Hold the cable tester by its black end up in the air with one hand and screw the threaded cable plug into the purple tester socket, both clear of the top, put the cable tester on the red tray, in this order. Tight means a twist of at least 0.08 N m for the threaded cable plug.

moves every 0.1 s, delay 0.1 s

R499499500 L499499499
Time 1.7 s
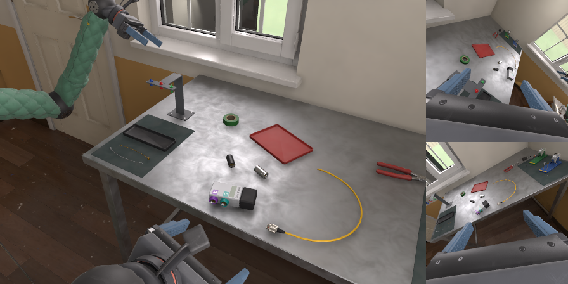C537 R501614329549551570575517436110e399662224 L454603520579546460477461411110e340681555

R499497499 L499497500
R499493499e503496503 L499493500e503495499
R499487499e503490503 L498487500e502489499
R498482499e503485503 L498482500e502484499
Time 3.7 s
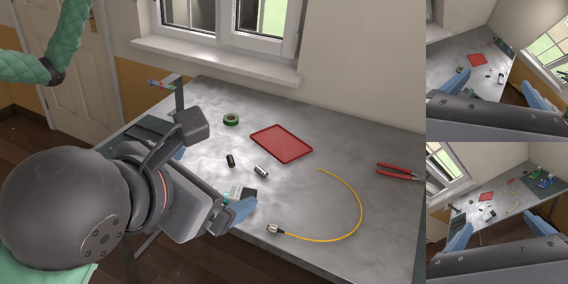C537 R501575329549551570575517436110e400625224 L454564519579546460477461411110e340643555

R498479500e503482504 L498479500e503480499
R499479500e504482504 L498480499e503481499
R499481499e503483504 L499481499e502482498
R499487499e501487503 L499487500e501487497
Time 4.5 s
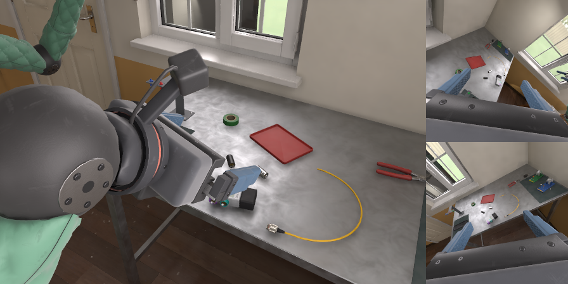C537 R501564329549551570575517436110e399612224 L454553520579546460477461411110e340631555

hold
hold
R503503507495495498500 L508499485502500501500
R509509515490491497494 L519501470505501503500
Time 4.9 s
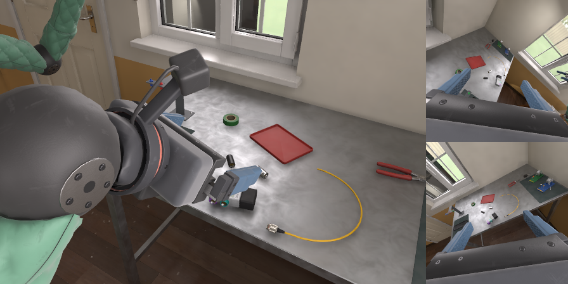C537 R502565330547553570577514438110e400611225 L455553517579547461478462410110e341630555

R514515519487488496500 L526505462506501504500e532485497
R516517521486486496489 L528508459506501504496e536488493
R515517522486485496500 L527509457507501504500e538490490
R513517522487484496494 L525510458507501504494e539492486
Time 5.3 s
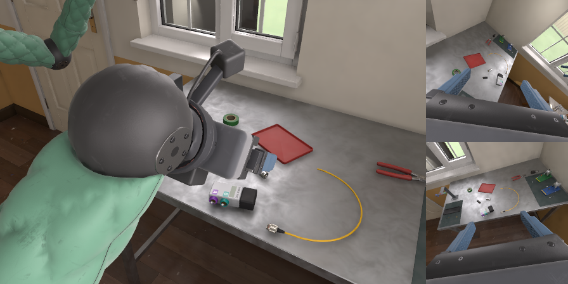C537 R510573340536565567589498454099e412609234 L468558500575556465479470407106e355624553

R513518522487484496500 L523514458506501504500e538496483
R514521522487484496494 L523518459506501505500e536500481
R514524522487483496500 L524523461505502504500
R515525522488482497494 L524526462505502504496
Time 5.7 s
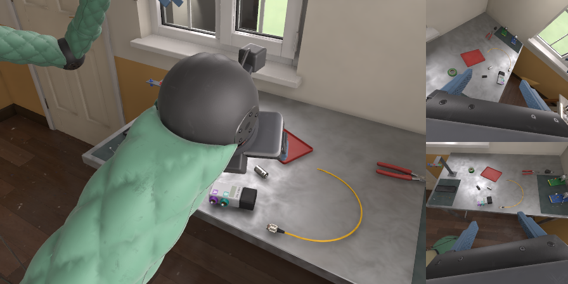C537 R516583349524576560597486480087e422607245 L479566482570564469479477405104e369623546

R515528523488482497500 L522530464505501504500
R515529522489483497495 L521531467505501504500
R513530521490483498500 L519533469505501503500
R513531520491482499494 L518536469504502503496e518514476
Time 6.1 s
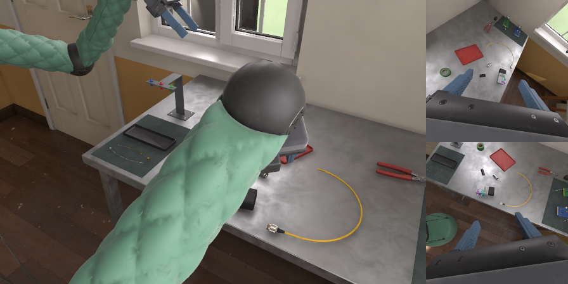C537 R524597359511585552598481510076e431606257 L490581467565571473478484404100e378625538

R513533519492483499500 L517538470504502503500e516516475
R513532518493484499495 L517538473504501503500
R511534519493484499500 L517540473504501503500
R511535518494484499494 L516541474504501503496
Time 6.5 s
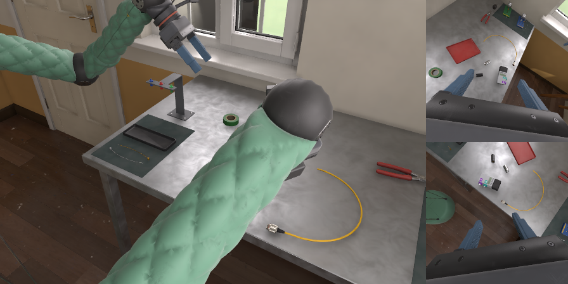C537 R530612368499590543591483537065e438606269 L498599454561576476477488403096e383631529

R511535517494485500500e515504538 L515542475503501503500
R511534516495485501494 L515542476503501503500
R510535516496485501500 L514542477503501502500
R510535515496486500494 L513543476503501502496
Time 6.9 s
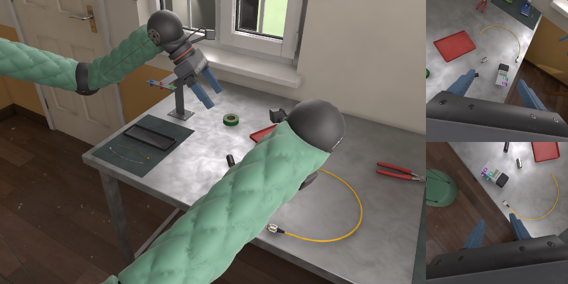C537 R536629375488593535580488559053e443607282 L505619443557579479476492403092e386637521

R510535515496486500500 L513543477503501503500
R510535515496486501495 L513542478503501503500e509514474
R510535515497486502500 L513543479503501502500
R509535515497486502500 L513545478503501502500
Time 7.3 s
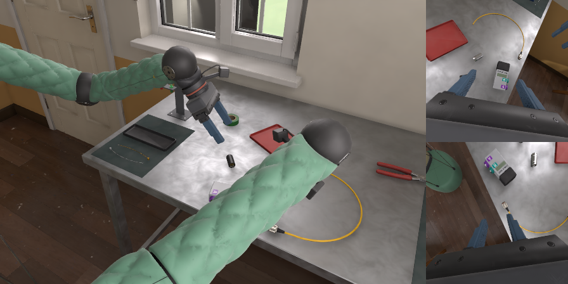C537 R541646382479594526565494576042e447606296 L512639434553583482474496403088e389643512

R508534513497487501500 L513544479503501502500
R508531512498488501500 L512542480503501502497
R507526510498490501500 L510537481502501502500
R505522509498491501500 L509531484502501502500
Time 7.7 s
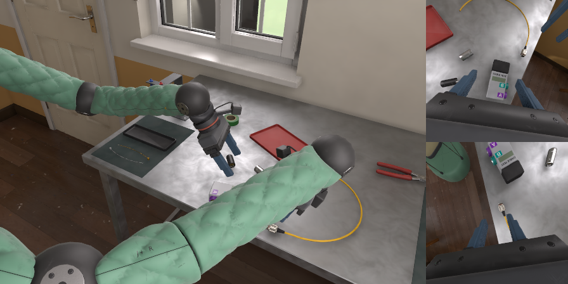C537 R545660387472594518550498586042e450605312 L518658425550585485473499404085e391647504

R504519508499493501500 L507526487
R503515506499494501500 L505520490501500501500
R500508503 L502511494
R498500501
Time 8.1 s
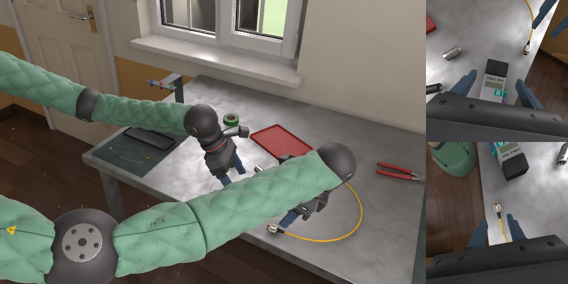C537 R547668390469594514542500591042e451604323 L521668420548587486472500404085e393648499

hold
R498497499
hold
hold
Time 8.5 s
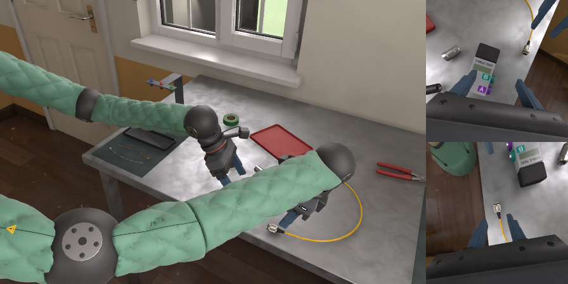C537 R547667390469594514542500591042e451604322 L521668420548587486473500404085e393648499

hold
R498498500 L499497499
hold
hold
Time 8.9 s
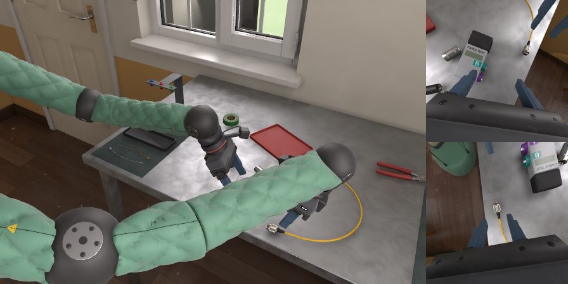C537 R547668390469594514542500591042e451604323 L521668420548587486472500404085e393648499

hold
R496504501 L509500505501502500500
R495510502 L520501511501504500500e512493492
R494513503 L526501513500505500500
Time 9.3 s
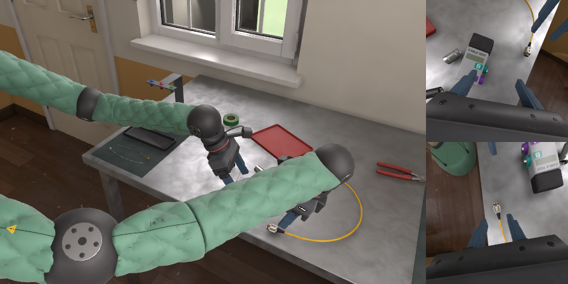C537 R546670390469594514542500591042e451605323 L525668423547587485470501405085e395647498

R494513503 L529502514500506500500
R493512502500499500500 L530501515500506499500
R493512501 L529504514500506499500
R494510501 L524509507500504499500
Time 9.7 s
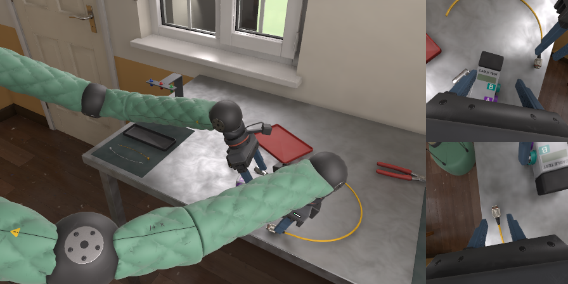C537 R545676392469594514541500591042e450607324 L537670428546587481462500407085e400642497

R494509501 L520515502500502500500
R494508501 L515518498
R495508501 L511517496500500499500
R495506501 L507515496
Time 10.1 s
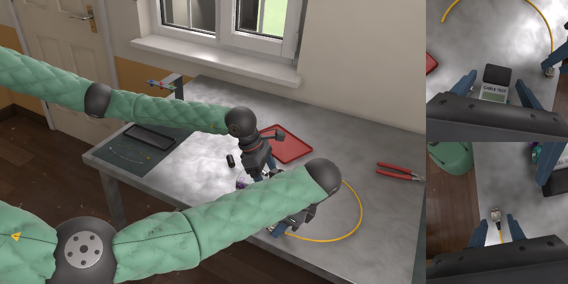C537 R543681392469594514541500591042e449610324 L547678429545587480459500409085e405640491

R495504501 L505511497
R496502500 L503506497
hold
hold
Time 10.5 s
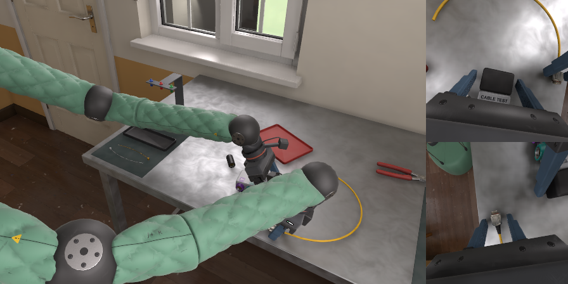C537 R542683393469594514542500591042e448611324 L548682428546587480459500409085e406640489

R498497500500500500460 L498498500500500500460
R498498500500500500460 L499498500500500500460
R498498500500500499460 L499498500500500500460
R498498500500500499474 L499498500500500500460
